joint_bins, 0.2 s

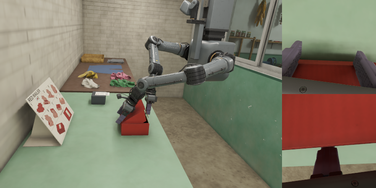R joints 102 -8 -122 84 -49 8 14, 466 118 94, 11 15 -98, -14 -98 -17, 0. L joints 85 33 -106 81 -39 -12 -57, 662 135 84, 48 -26 -84, -25 -96 15, 94. Torso joints 733. Base. Camera 896 1274 643, -29 -90 -32, -96 28 7

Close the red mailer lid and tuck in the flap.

128 128 128 126 128 128 127 0 128 128 128 128 128 128 128 255 128 128 128 128
